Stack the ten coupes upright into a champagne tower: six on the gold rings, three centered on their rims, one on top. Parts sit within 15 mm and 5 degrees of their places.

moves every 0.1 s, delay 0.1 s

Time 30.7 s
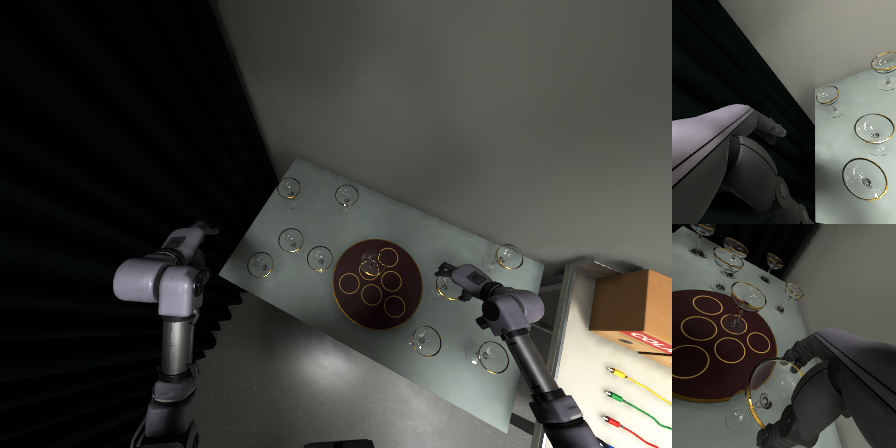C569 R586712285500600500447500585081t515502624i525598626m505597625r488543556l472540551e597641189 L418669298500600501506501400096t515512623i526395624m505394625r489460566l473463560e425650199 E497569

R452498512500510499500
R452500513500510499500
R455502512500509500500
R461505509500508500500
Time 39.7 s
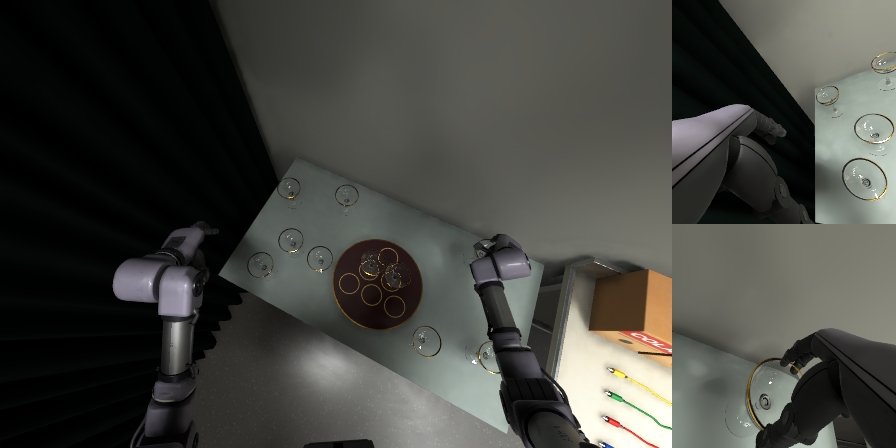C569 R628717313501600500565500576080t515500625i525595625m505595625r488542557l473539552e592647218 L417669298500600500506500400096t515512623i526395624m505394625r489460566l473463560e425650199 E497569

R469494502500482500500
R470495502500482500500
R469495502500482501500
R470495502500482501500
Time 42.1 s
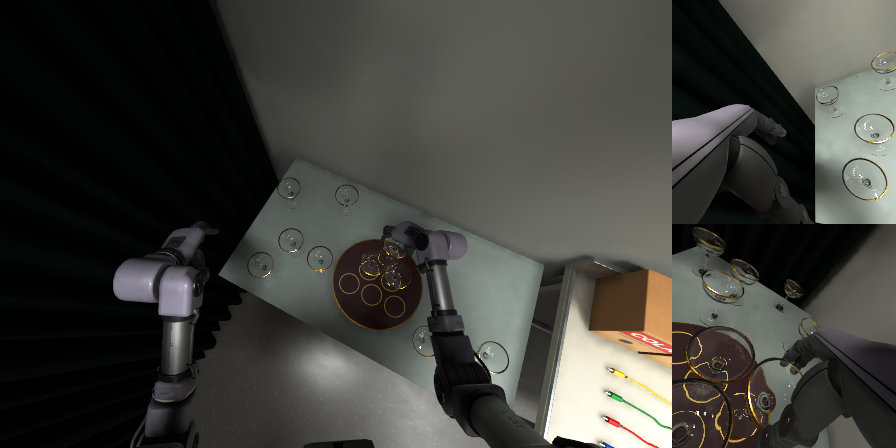C569 R552716317500600500425500566080t515500624i525595625m505594625r488543556l472540551e564652225 L417669298500600501506501400096t515512623i526395624m505394625r489460566l473463560e425650199 E497569

R501509500
R501519500t501513501i500492501m500494500
R501520500t501511501i500493501m500495500
R500515500t501510501i500494501m500496500
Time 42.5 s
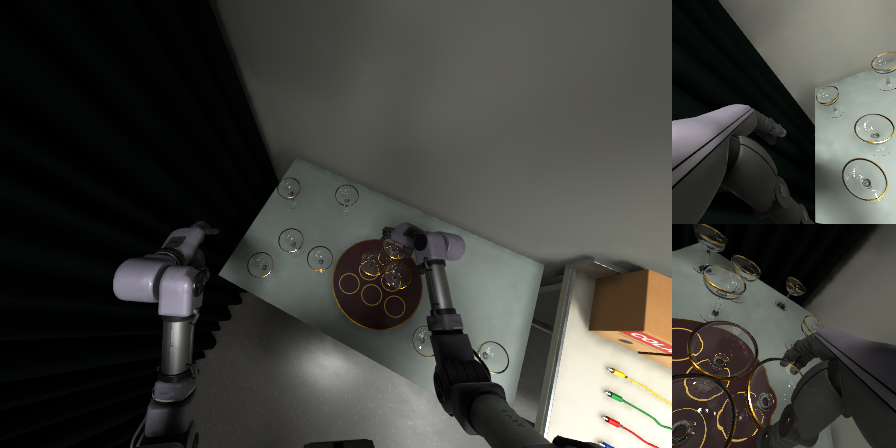C569 R552720317500600499425500566080t515500624i525595625m505594625r488543556l472540551e564652226 L417669298500600501506501400096t515512623i526395624m505394625r489460566l473463560e425650199 E497569

R500509501t501509501
R500506500
R500503500i500494501m500497500
Rt500509501i500494501
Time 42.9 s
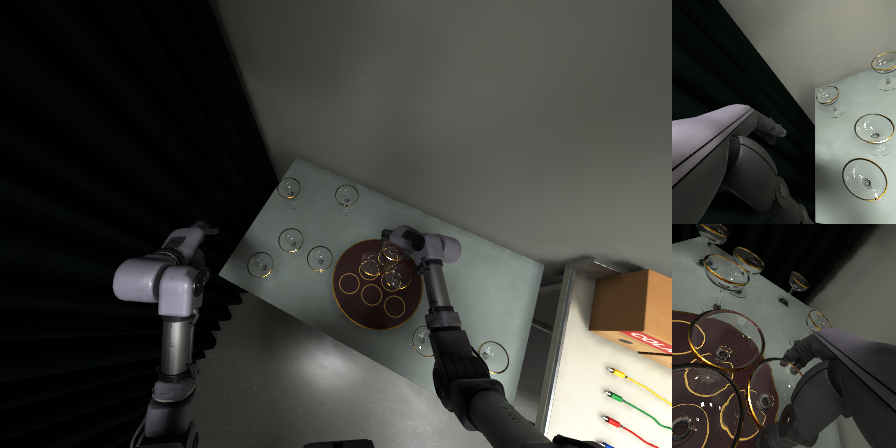C569 R552725317500600500425500566081t516499624i525595625m505594625r488543556l472540551e563652227 L417669298500600501506501400096t515512623i526395624m505394625r489460566l473463560e425650199 E497569

Rt500508501i500494501
Ri500494501
Rt500506501i500496501m500498500
R500502500500499500500t500502500i500499500m500499500
Rt500501500i500501500m500501500
R501500500500499500500t500499500
R501499499i500501500m500502500
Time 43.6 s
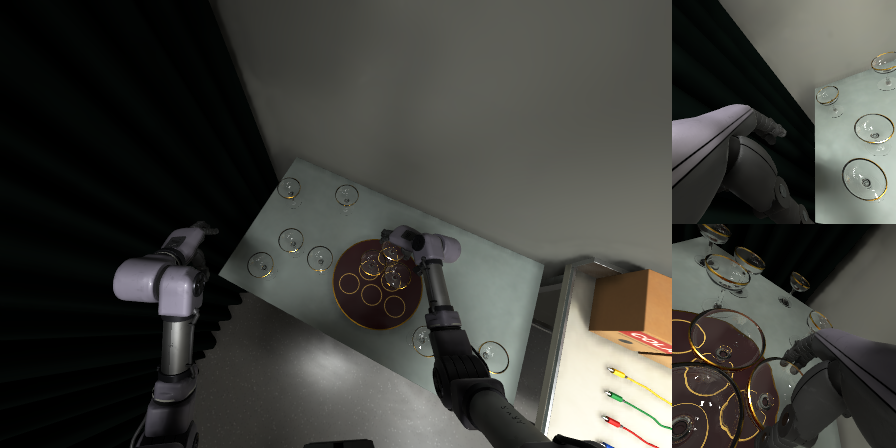C569 R552725317500600500424500565083t516498624i525596626m505595625r488543556l472540551e563652228 L417669298500600500506501400096t515512623i526395624m505394625r489460566l473463560e425650199 E497569

R500497500t500499500i500501500
R500494500t500497500i500503500m500503500
R500489500t500493499i500504500m500507500r500499503l500499502
R501484498t500490498i501508499m500509500r500498506l500498505
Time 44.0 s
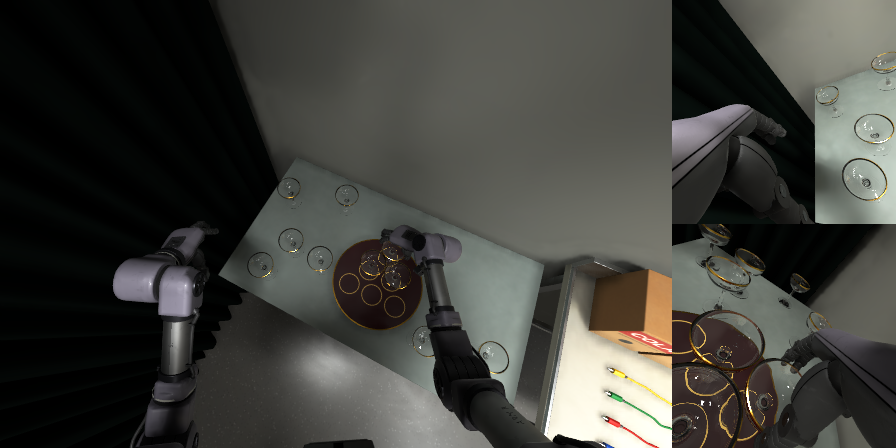C569 R552723317500600500424500565089t516495624i525599625m505598625r488543556l472540551e564652227 L417669298500600501506501400096t515512623i526395624m505394625r489460566l473463560e425650199 E497569

R502479492500499500500t500493499r500498508l501498506
R504477483500497500500m500504500l500499505
R508482470500495500500r500500504l500500504
R512488458499494500500t500501500
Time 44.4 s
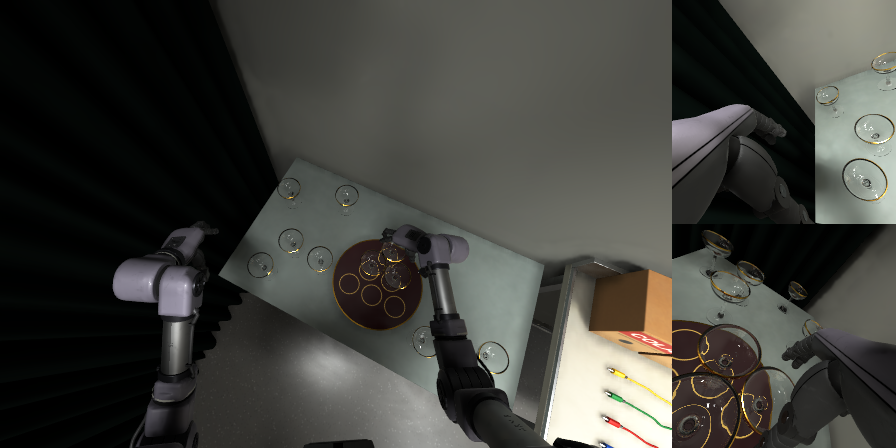C569 R553715313500600500423500563096t515487623i526606624m505606625r489540563l473538557e566653221 L417669298500600500506501400096t515512623i526395624m505394625r489460566l473463560e425650199 E497569

R513493450499493500500r500500502
R514497448500493501500
R514501448500492501500
R514504448499492500500
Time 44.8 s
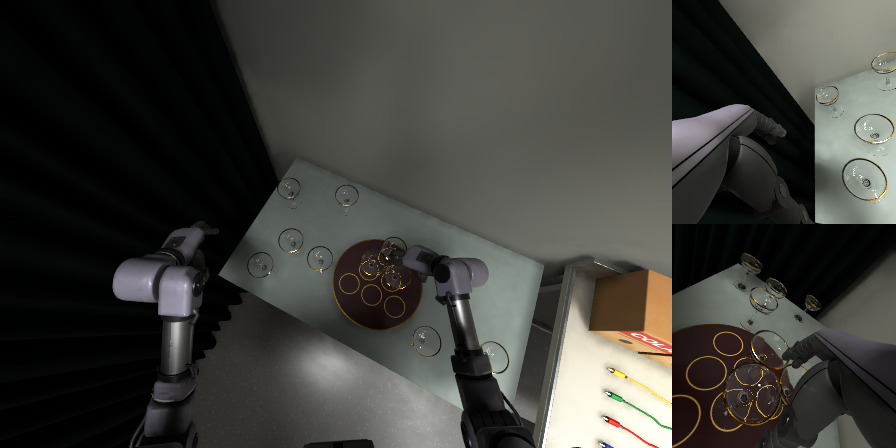C569 R559711293500600501417500556096t516488623i526606624m505606626r489540566l473538559e576651202 L417669298500600500506500400096t515512623i526395624m505394625r489460566l473463560e424650199 E497569

R514505448499493500500
R514506448500493501500
R514508449500492501500
R514509449499492500500
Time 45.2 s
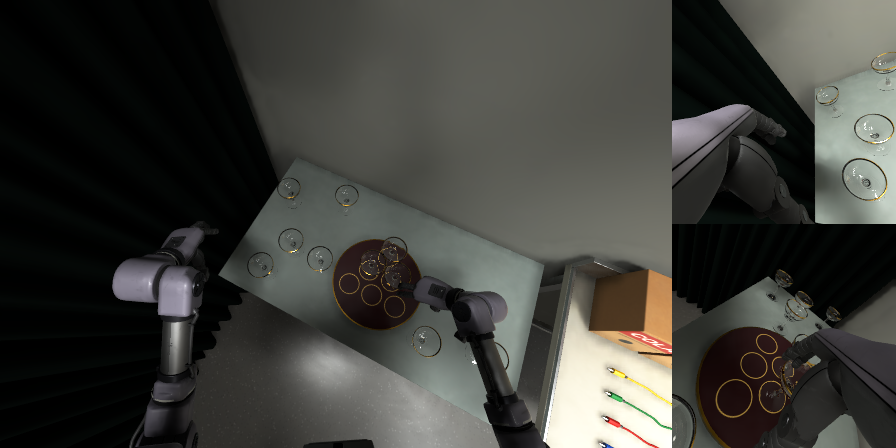C569 R565713270500600501411500545096t516488623i526606624m505606626r489540566l473538559e589643184 L417669298500600500506500400096t515512623i526395624m505394625r489460566l473463560e424650199 E497569

R513509452499493500500
R512509458500494500500
R509509467500495500500
R506508475500496500500
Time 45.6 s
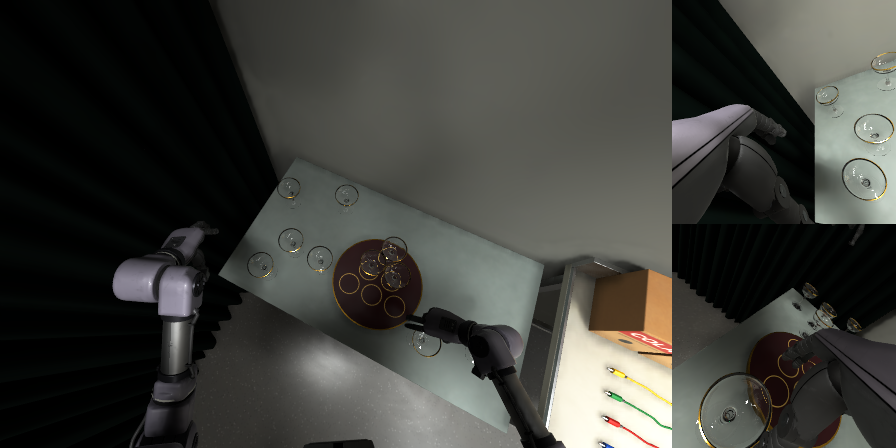C569 R571717249500600500407500536096t516488623i526606624m505606626r489540566l473538559e599632172 L417669298500600500506500400096t515512623i526395624m505394625r489460566l473463560e424650199 E497569

R503505488
hold
hold
R500500500
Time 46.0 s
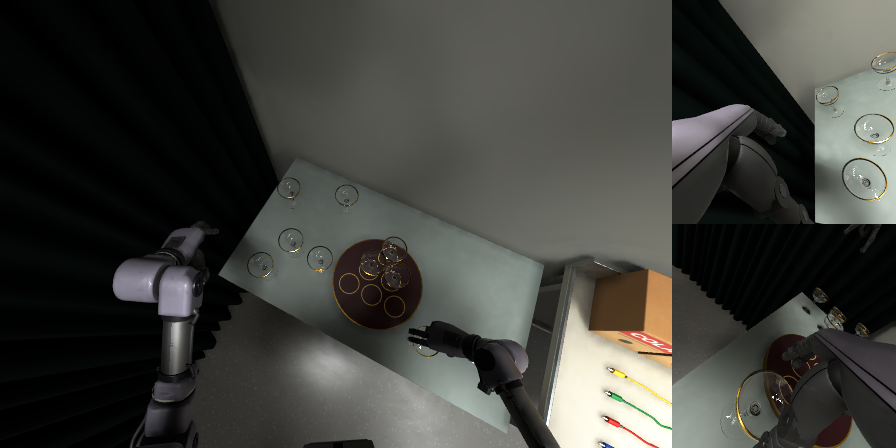C569 R573719243500600500405500532096t516488623i526606624m505606626r489540566l473538559e601629169 L417669298500600500506501400096t515512623i526395624m505394625r489460566l473463560e425650199 E497569

hold
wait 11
R499509500
R499518501
R499520501
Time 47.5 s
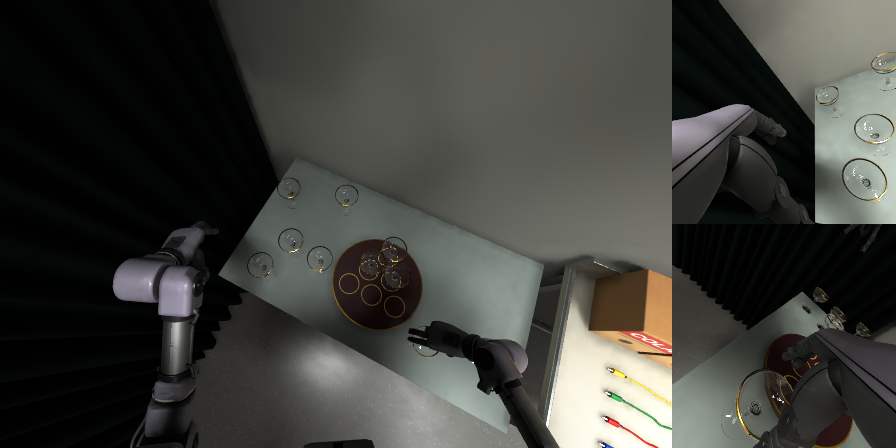C569 R573721242500600500405500532096t516488623i526606624m505606626r489540566l473538559e600630169 L418669298500600500506501400096t515512623i526395624m505394625r489460566l473463560e425650199 E497569

R500517500
R500511499
R500503500
hold
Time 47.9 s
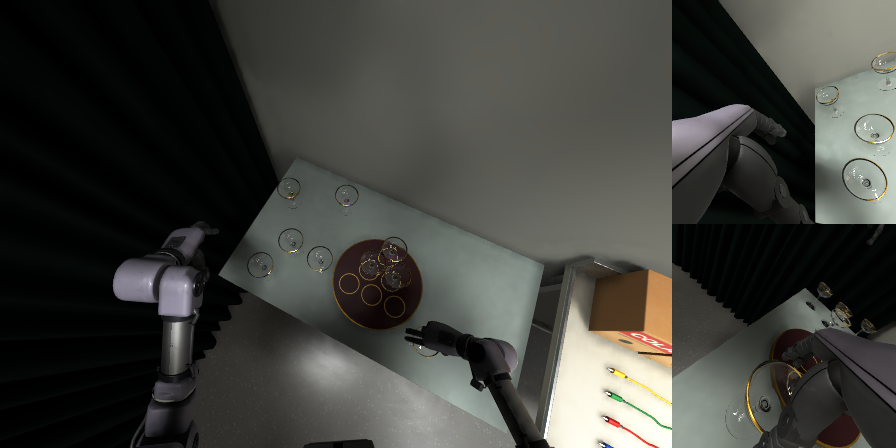C569 R572728242500600500405500532096t516488623i526606624m505606626r489540566l473538559e596634171 L417669298500600501506501400096t515512623i526395624m505394625r489460566l473463560e425650199 E497569

hold
R500500500
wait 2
Rt499508502i499495502m500498500
Rt499511502i499491502m500494500
Ri499488501m500491500
Rt500506500i499489500m500489500
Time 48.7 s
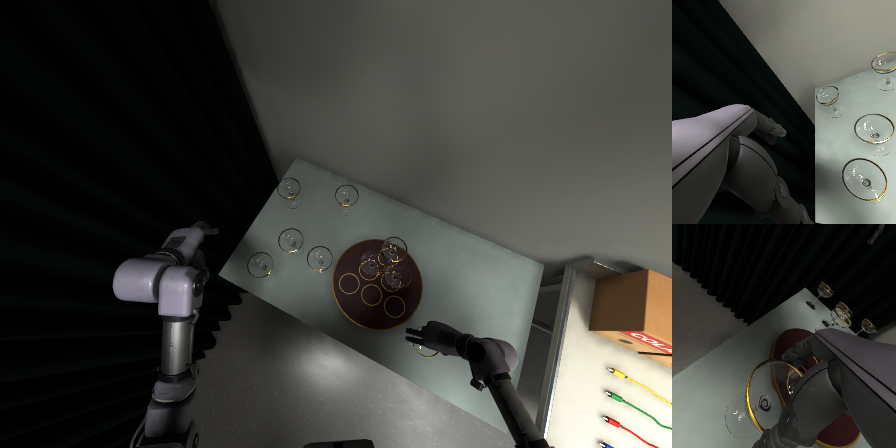C569 R572728243500600500405500532095t515493624i526602626m505604625r489540566l473538559e596634171 L417669298500600500506501400096t515512623i526395624m505394625r489460566l473463560e425650199 E497569

Rt500498500i500498500m500489500
Rt501506501i500503500m500501500r500500499
Rt501515502i500500501m500501500r500500497l500500498
Rt501522501i500495501m500498500
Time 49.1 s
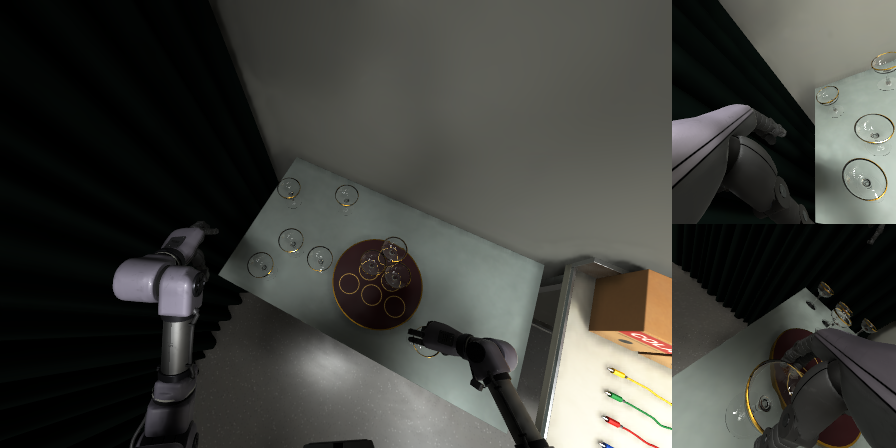C569 R572728243500600500405500532085t515495624i525596626m505594626r489540566l473538559e596634171 L417669298500600500506501400096t515512623i526395624m505394625r489460566l473463560e425650199 E497569

R500499500t500516501i500492501m500493500r500500497l500500497
R500495500t500514500i499489501m500490500r500500497
R499489501l500500498
R497482503t501514500r500500497l500500498
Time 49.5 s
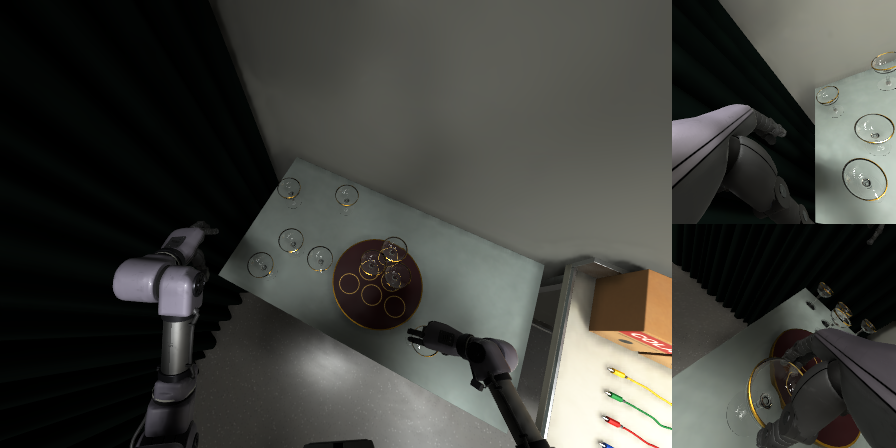C569 R572727243500600500405500532081t515502625i525597626m505597625r489540562l473538556e596633171 L417669298500600500506501400096t515512623i526395624m505394625r489460566l473463560e425650199 E497569

R492476508500499500500t501516501m500492500r500501497l500500498
R484474515
R477475523500498500500i500492501m500493500r500501497l500501498
R470479530500497500500
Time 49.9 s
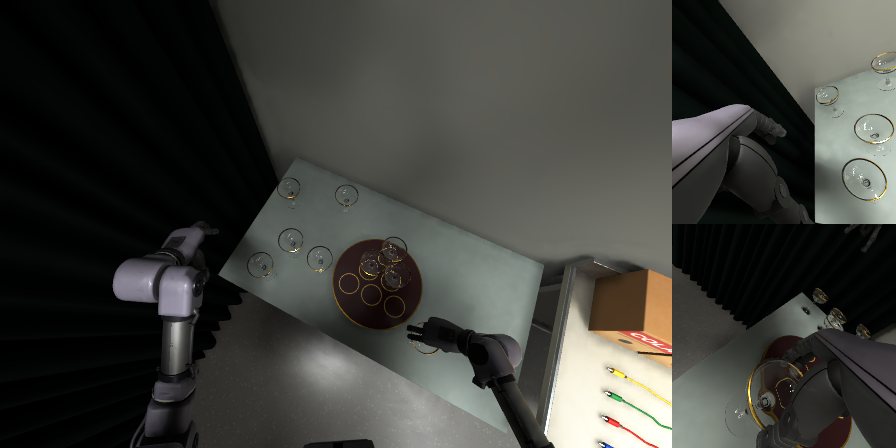C569 R569718246500600500405500531081t514500625i525596626m505596626r488541559l473538554e597633170 L418669298500600500506500400096t515512623i526395624m505394625r489460566l473463560e425650199 E497569

R466483533500497500500
R464487535500496501500r500501499l500501498
R464491535499496501500
R464496536500497500500
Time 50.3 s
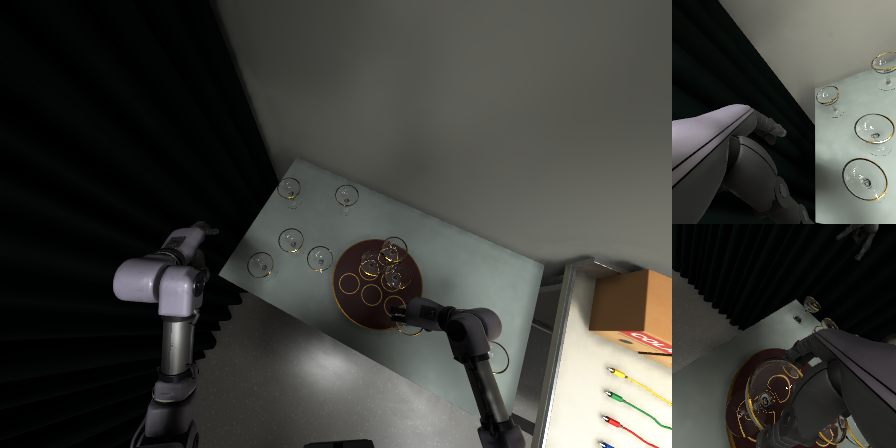C569 R554710260500600500404500527081t514500625i525596626m505596626r488542556l473539552e579644178 L417669298500600501506501400096t515512623i526395624m505394625r489460566l473463560e425650199 E497569

R465501534500497500500
R468506531500497500500
R474510526500497500500
R481514518
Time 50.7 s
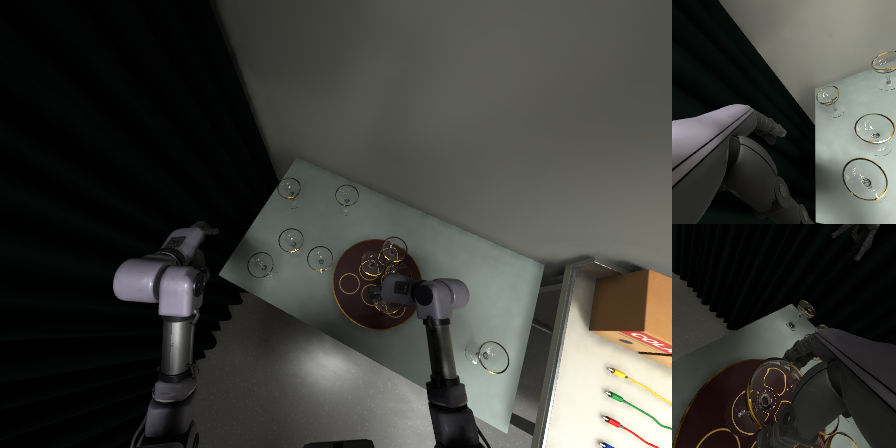C569 R539711275500600500402500522081t514500625i525596626m505596626r488543556l472540551e557652194 L417669298499600501506501400096t515512623i526395624m505394625r489460566l473463560e425650199 E497569

R490514510
R497508504
hold
R500500499
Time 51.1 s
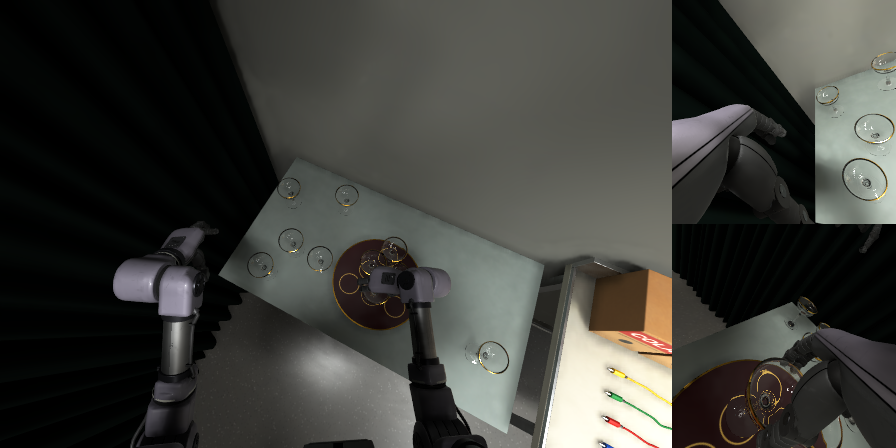C569 R534716280500600500402500520081t514500625i525596626m505596626r488543556l472540551e551653201 L417669298500600501506501400096t515512623i526395624m505394625r489460566l473463560e425650199 E497569

hold
hold
R500509500
R500519500t502513501i500494501m500494500l500501500
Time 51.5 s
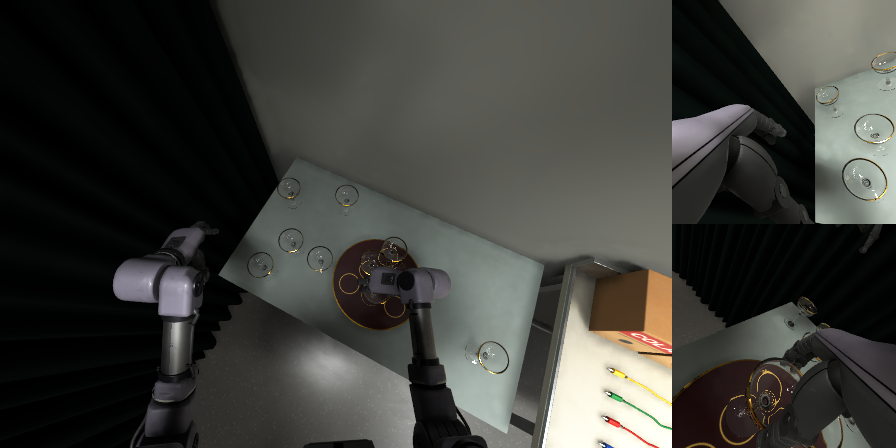C569 R533716280500600500402500520081t514500625i525596626m505596626r488543556l472540551e551653201 L417669298500600500506501400096t515512623i526395624m505394625r489460566l473463560e425650199 E497569

R501519500t502512501i500495501m500495500
R501515501t501510501m500496500
R500510501t500509501
R500506500t500508501m500496500
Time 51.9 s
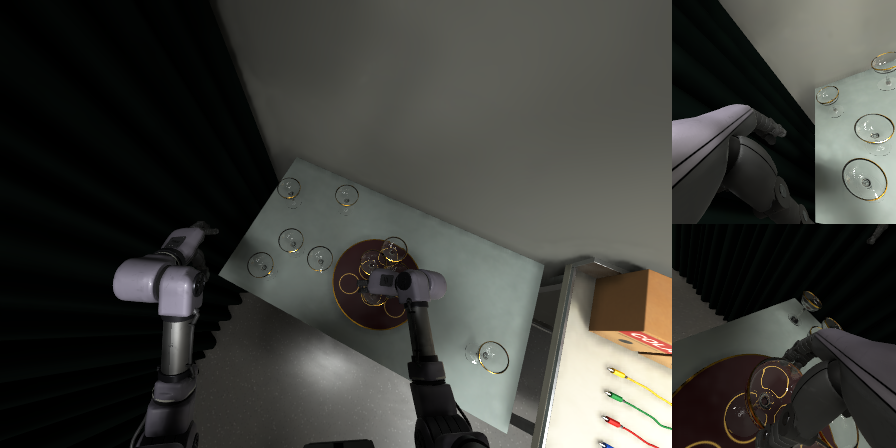C569 R534724280500600500402500520082t515500625i525596626m505597626r488543556l472541551e552653202 L417669298500600500506501400096t515512623i526395624m505394625r489460566l473463560e425650199 E497569

Ri500495501
Rm500497500
Rt500507501
hold
R500501500500499499500t500505500i500496500m500498500
Rt500502500i500499500m500499500
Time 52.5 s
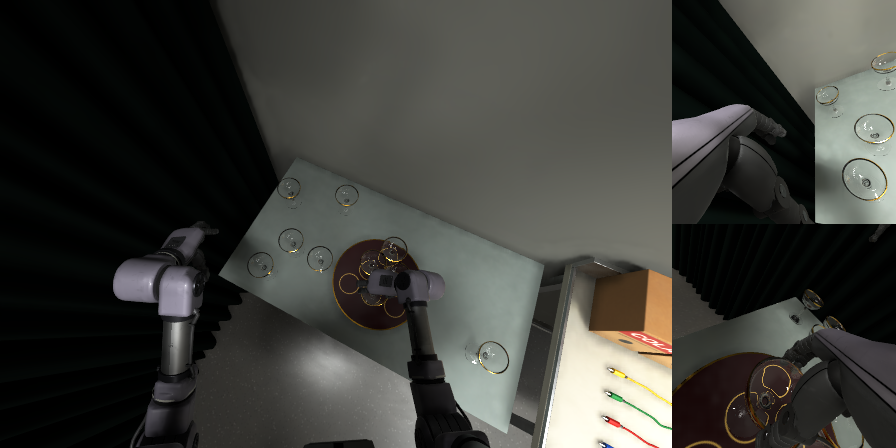C569 R533725280500600500402500520082t515500625i525596626m505596625r488543556l472541551e552653203 L417669298500600500506500400096t515512623i526395624m505394625r489460566l473463560e425650199 E497569

R500501500500499500500t500499500i500501500m500501500
R501500500500499500500
R501499500i500501500m500501500
R500496500t500499500i500501500m500502500
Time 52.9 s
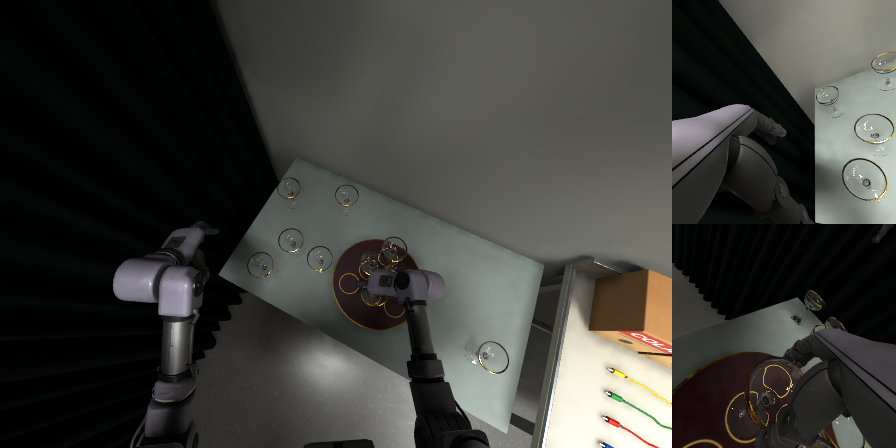C569 R534725280500600500402500519085t515498625i525598625m505597625r488543556l472541551e552653203 L417669298500600500506500400096t515512623i526395624m505394625r489460566l473463560e425650199 E497569

R500494500t500497500i500501501m500504500
R500489500t500492499i500504500m500507500r500499503l500499502
R501484499t500491498i500505499m500507500r500499505l501498505
R508481496500498500500i501505499r500499505l501497505
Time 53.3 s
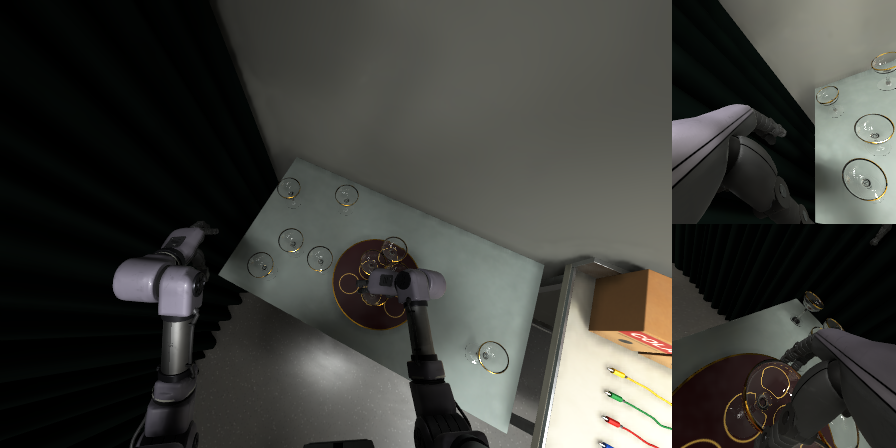C569 R534721280500600500402500519095t515493624i525601626m505603625r488542557l472540552e552653201 L417669298500600501506501400096t515512623i526395624m505394625r489460566l473463560e425650199 E497569

R516479491500495500500t500497499r500499506l500498506
R529482484500493500500r500499505
R538487479499491500500r500499504l500500503
R544492476499489500500
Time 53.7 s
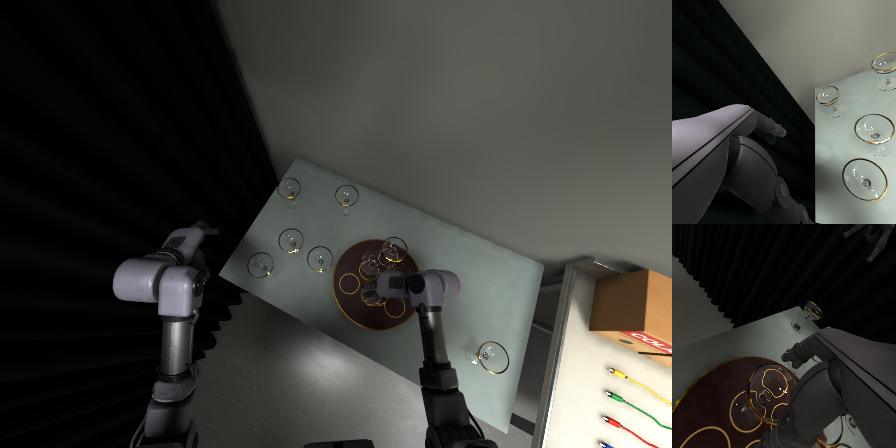C569 R541714276500600501401500512096t515488623i526604625m505606625r489541564l473537558e559653198 L417669298500600501506501400096t515512623i526395624m505394625r489460566l473463560e424650199 E497569

R547496475500488500500i500502499
R548499473500488501500
R547500474500488501500
R548501475500488500500
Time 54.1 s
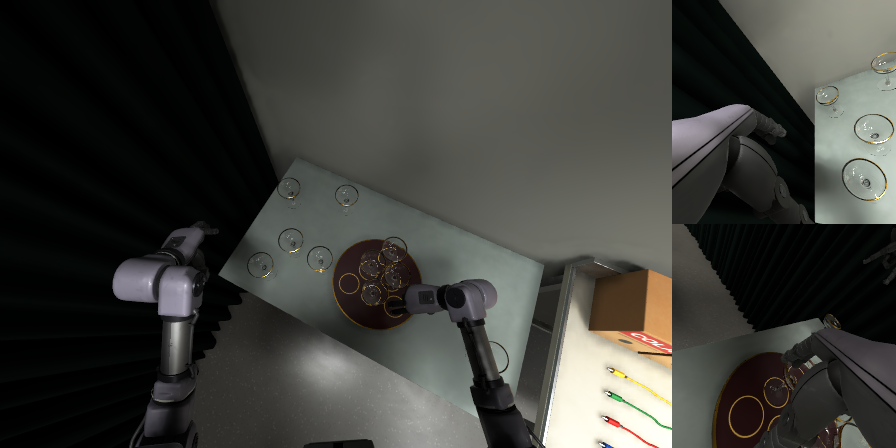C569 R561712265500600500400500495096t515488623i526602626m505606625r489540566l473538559e585647191 L417669298500600500506500400096t515512623i526395624m505394625r489460566l473463560e424650199 E497569

R547503475499489500500
R547504474499489500500
R547505473500488500500
R546505474500488500500
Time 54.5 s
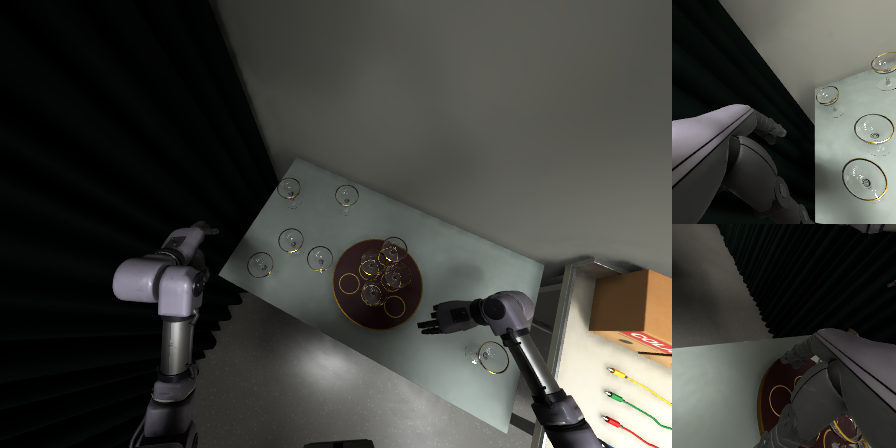C569 R582713254500600500403500477096t515488623i525601626m505606625r489540566l473538559e609633189 L417669298500600500506500400096t515512623i526395624m505394625r489460566l473463560e424650199 E497569

R546506475500489500500
R548506474500489500500
R546507475500488500500
R542507477500489499500
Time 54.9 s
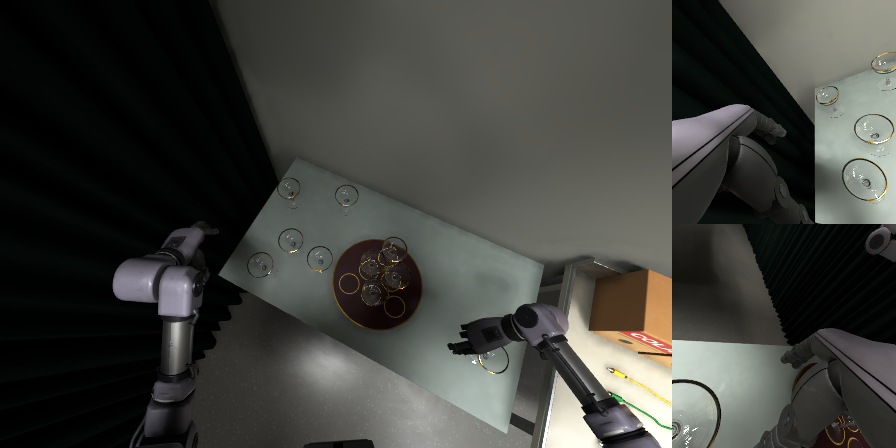C569 R603715242500600500408500460096t515488623i525601626m505606625r489540566l473538559e623620190 L417669298500600500506500400096t515512623i526395624m505394625r489460566l473463560e424650199 E497569

R538508478499490499500
R530507483499492500500
R521507488500495500500
R512504494500497499500
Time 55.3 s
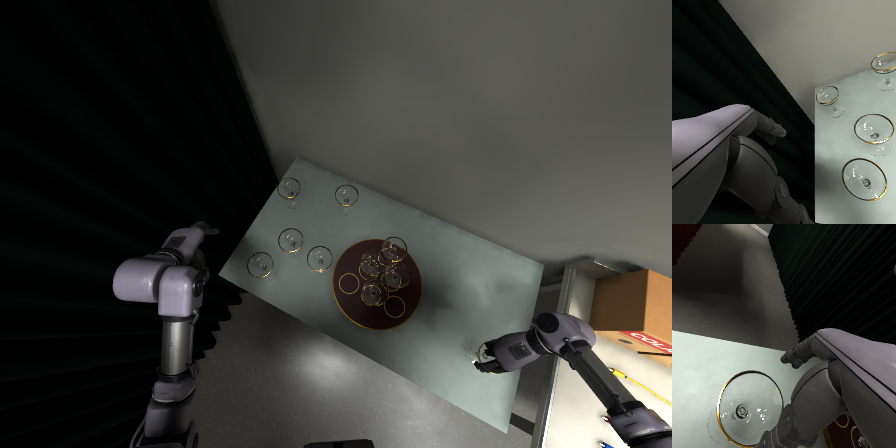C569 R620718233499600500415499447096t515488623i525601626m505606625r489540566l473538559e627616191 L417669298500600500506500400096t515512623i526395624m505394625r489460566l473463560e424650199 E497569

hold
R500500500500500500500
hold
hold
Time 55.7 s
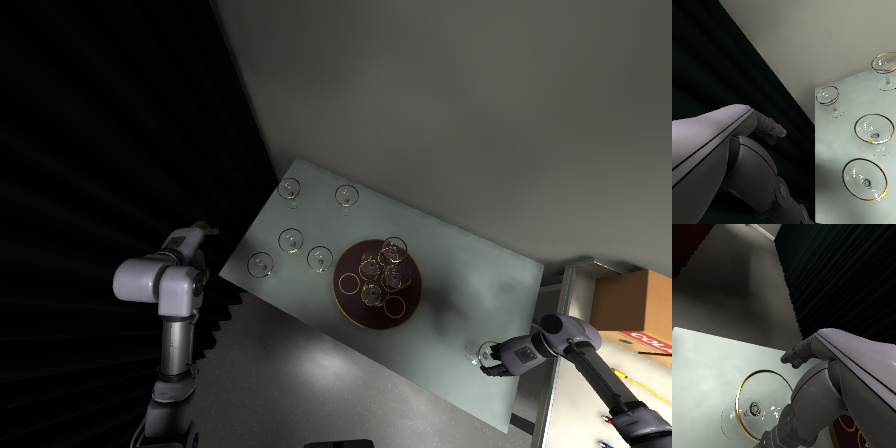C569 R623719232500600500417500445096t515488623i525601626m505606625r489540566l473538559e627616192 L417669298500600501506501400096t515512623i526395624m505394625r489460566l473463560e425650199 E497569

hold
hold
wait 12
R499510500
R498519499
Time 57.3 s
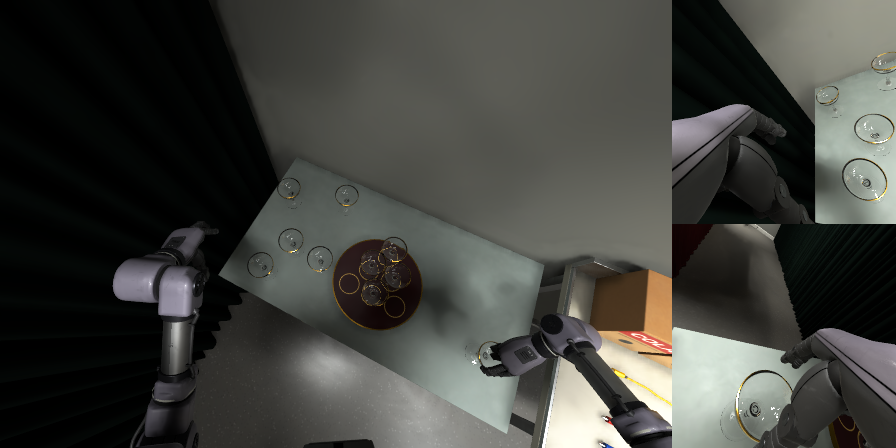C569 R623720232500600500417500445096t515488623i526601626m505606625r489540566l473538559e627616192 L418669298500600500506501400096t515512623i526395624m505394625r489460566l473463560e425650199 E497569

R496521500
R499517500
R500510500
hold
